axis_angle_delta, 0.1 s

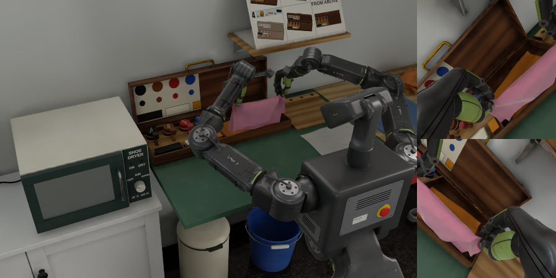R 586 -101 183, 6 0 -100, 98 21 6, 0, tips 16 45 122, 23 58 126, 6 51 123, -10 43 56, -22 42 51. L 591 94 183, 6 -1 -100, -98 21 -6, 0, tips 16 -42 123, 24 -57 125, 6 -55 124, -10 -43 56, -22 -42 51. Base. Camera -753 804 1056, 76 -33 -57, -40 -92 0

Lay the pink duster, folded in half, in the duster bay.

right position: 0.0 -0.3 -1.2; rotation: 0.79 -0.61 -0.01 0.5; thumb: 0.0 0.8 -0.3; index: -0.1 -0.6 -0.2; middle: 0.0 -0.3 -0.1; ring: 0.0 0.0 0.0; little: 0.0 0.0 0.0
left position: 0.5 -0.3 -1.2; thumb: 0.1 -0.8 -0.4; index: -0.2 0.6 -0.2; middle: 0.0 0.3 -0.2; ring: 0.0 0.0 0.0; little: 0.1 0.0 0.0
base: 0.0 0.0 0.0
